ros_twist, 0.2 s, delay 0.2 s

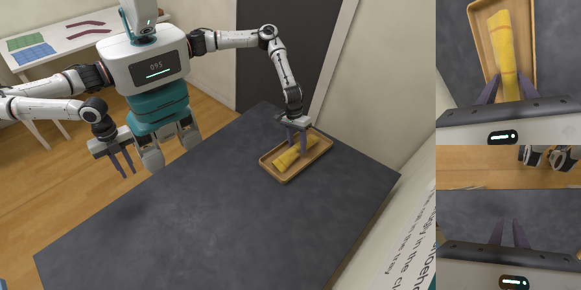R 388 -266 173, 15 0 -99, 0 100 0, 24. L 585 411 31, 35 3 -94, -94 -7 -35, 53. Base. Camera 987 -241 836, -58 34 -74, 55 83 -5

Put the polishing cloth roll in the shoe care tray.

right_twist: {linear: {x: 0.000, y: 0.000, z: 0.000}, angular: {x: 0.00, y: 0.00, z: 0.00}}
right_gripper: {position: 0.024}
left_twist: {linear: {x: -0.039, y: -0.003, z: 0.136}, angular: {x: 0.00, y: 0.00, z: 0.00}}
left_gripper: {position: 0.053}
cmd_vel: {linear: {x: 0.000, y: 0.000}, angular: {z: 0.00}}
